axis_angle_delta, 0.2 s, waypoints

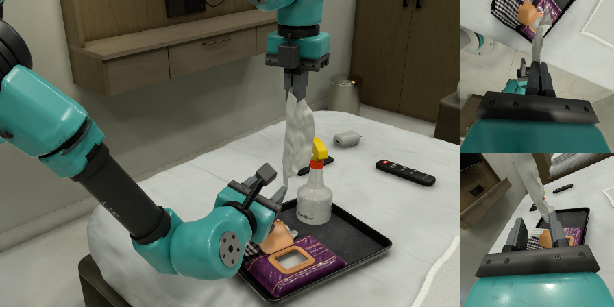R 733 188 739, 8 100 0, 96 -8 -27, 40. L 749 279 892, 0 1 -100, 100 -8 0, 2. Camera 999 -498 1170, -40 81 -44, 90 43 -2

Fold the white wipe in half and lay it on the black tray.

right position: 0.4 -3.1 2.0; rotation: -0.08 -1.00 0.00 8.7; gripper: 3.9
left position: 0.1 0.1 -0.1; rotation: -0.95 0.30 -0.04 0.6; gripper: 0.0
